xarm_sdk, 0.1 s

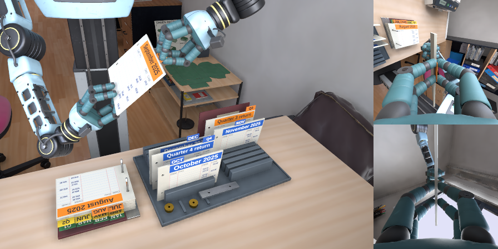R 494 63 1087, 1 75 66, 10 -66 75, 2, tips 19 -8 132, 19 10 132, -19 10 132, -19 -9 132. L 515 184 1192, -1 -82 -57, 11 -56 82, 0, tips 19 7 128, 19 -4 127, -19 -5 128, -19 7 128. Base. Camera 1111 73 1438, -77 23 -59, 25 97 6
right.set_servo_cartesian([493.7, 63.3, 1086.5, 48.5, -4.5, -176.7])
right.set_gripper_position(14)
right.move_thumb(19.0, -8.0, 132.3)
right.move_index(18.6, 10.1, 131.8)
right.move_middle(-18.6, 9.8, 132.3)
right.move_ring(-18.6, -8.6, 131.7)
left.set_servo_cartesian([515.1, 184.1, 1192.1, 124.8, 5.5, 3.3])
left.set_gripper_position(0)
left.move_thumb(18.7, 7.3, 128.0)
left.move_index(18.6, -4.3, 127.3)
left.move_middle(-18.6, -4.8, 127.6)
left.move_ring(-18.6, 6.7, 128.2)
base.move(0.0, 0.0, 0.0)

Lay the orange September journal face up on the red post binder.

right.set_servo_cartesian([494.2, 65.2, 1087.4, 48.5, -4.5, -176.5])
right.set_gripper_position(1)
right.move_thumb(19.0, 5.0, 126.3)
right.move_index(18.6, -5.9, 123.8)
right.move_middle(-18.6, -8.2, 123.3)
right.move_ring(-18.6, 6.4, 123.7)
left.set_servo_cartesian([514.8, 184.2, 1191.8, 124.6, 5.6, 3.2])
left.move_thumb(18.7, -8.7, 119.0)
left.move_index(18.6, 21.7, 108.9)
left.move_middle(-18.6, 24.1, 105.7)
left.move_ring(-18.6, -25.3, 104.2)
